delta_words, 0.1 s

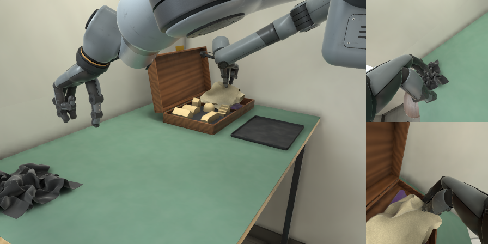R 217 326 1433, 7 99 12, 54 -14 83, 0, tips 14 36 125, 24 51 125, 6 51 126, -14 43 57. L -218 241 667, 1 100 0, 89 -1 -46, 60, tips 17 -9 124, 27 -85 124, 6 -85 124, -13 -40 66. Base. Camera 1224, 1 34 94, 100 -4 0

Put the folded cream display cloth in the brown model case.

R right 5 down 11 away 8 tipaway 1t507537483i498483492m500484489r500500500 L right 0 open 1t500500500i500500500m500499500r500500500
